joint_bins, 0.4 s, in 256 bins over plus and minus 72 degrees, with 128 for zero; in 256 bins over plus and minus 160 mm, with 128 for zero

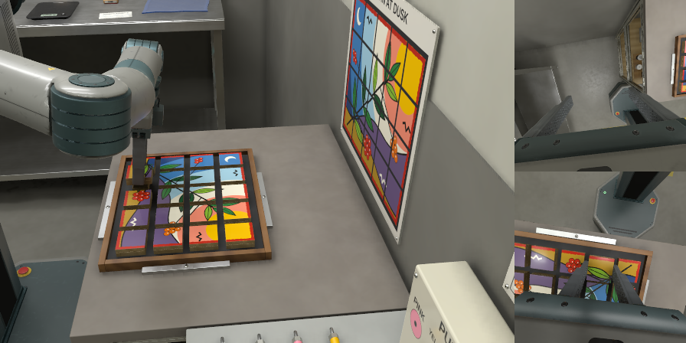R joints 89 43 -100 132 -90 83 88, 406 -176 50, -14 0 -99, -1 100 0, 53. L joints 102 56 -73 108 -74 113 -124, 527 342 311, 0 0 -100, 0 -100 0, 128. Torso joints 672. Base. Camera 569 -1169 673, 8 84 -54, 100 -10 0

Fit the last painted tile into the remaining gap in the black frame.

124 128 126 127 123 127 129 94 128 128 128 128 128 128 128 255 128 128 128 128
